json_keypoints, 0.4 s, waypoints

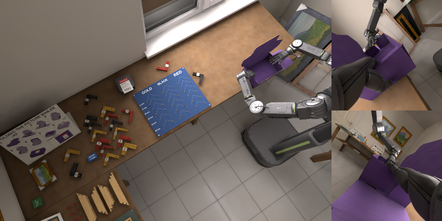R 499 -113 782, -7 51 -86, 7 86 51, 23, tips 46 88 62, 22 118 84, 4 129 85, -15 122 81, -33 103 72. L 498 151 786, 1 -15 -99, -6 99 -15, 4, tips 13 -35 102, 18 -51 104, 4 -53 104, -10 -54 101, -23 -61 91. Base. Camera 121 1124 2444, 28 -16 -95, -51 -86 -1
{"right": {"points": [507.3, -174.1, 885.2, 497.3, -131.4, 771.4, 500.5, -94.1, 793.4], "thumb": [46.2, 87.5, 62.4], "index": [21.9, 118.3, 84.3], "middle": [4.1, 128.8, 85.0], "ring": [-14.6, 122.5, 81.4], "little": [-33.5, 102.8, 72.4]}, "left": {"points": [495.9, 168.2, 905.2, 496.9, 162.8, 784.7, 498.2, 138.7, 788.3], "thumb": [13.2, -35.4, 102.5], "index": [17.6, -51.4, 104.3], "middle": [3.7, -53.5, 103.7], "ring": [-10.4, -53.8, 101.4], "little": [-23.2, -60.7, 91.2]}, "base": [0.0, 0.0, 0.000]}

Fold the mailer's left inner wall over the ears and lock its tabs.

{"right": {"points": [508.2, -173.7, 883.6, 497.2, -131.5, 769.7, 500.7, -93.7, 791.9], "thumb": [45.5, 87.6, 62.4], "index": [22.1, 120.2, 81.6], "middle": [3.7, 129.3, 85.0], "ring": [-14.6, 123.7, 80.4], "little": [-34.7, 103.7, 68.9]}, "left": {"points": [497.0, 158.2, 893.6, 497.3, 158.4, 773.2, 498.5, 138.5, 774.8], "thumb": [13.1, -47.8, 97.5], "index": [17.0, -41.9, 101.1], "middle": [3.7, -52.9, 104.2], "ring": [-10.4, -52.3, 100.8], "little": [-23.3, -60.5, 91.3]}}
